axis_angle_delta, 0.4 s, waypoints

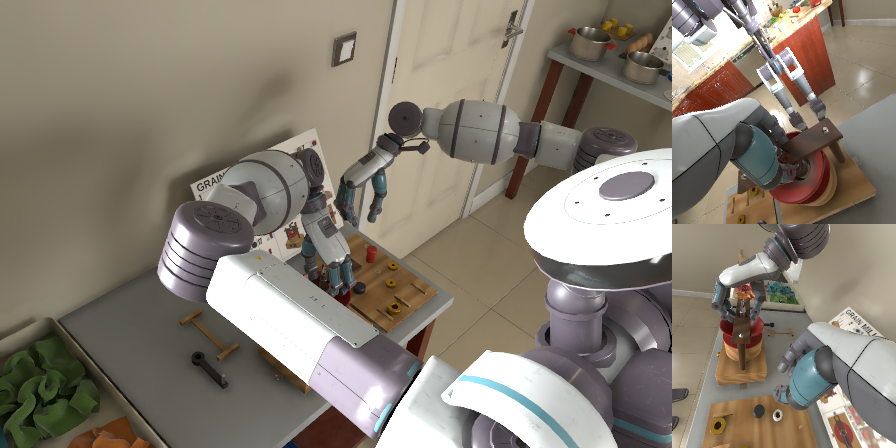R 678 -301 1001, -27 14 -95, 47 88 -1, 24, tips 21 36 153, 30 80 155, 6 80 154. L 597 -84 984, -1 0 -100, 100 0 -1, 35, tips 21 -30 153, 29 -86 154, 6 -86 154. Base. Camera -22 675 1992, 47 -59 -65, -72 -69 11

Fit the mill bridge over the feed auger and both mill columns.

right thumb: 0.0 0.0 0.0; middle: 0.0 0.1 0.0
left position: 0.0 0.0 -1.0; gripper: 2.1; thumb: 0.4 -3.8 -1.3; index: 0.0 2.6 -0.8; middle: 0.1 1.4 -0.4
base: 0.0 0.0 0.0
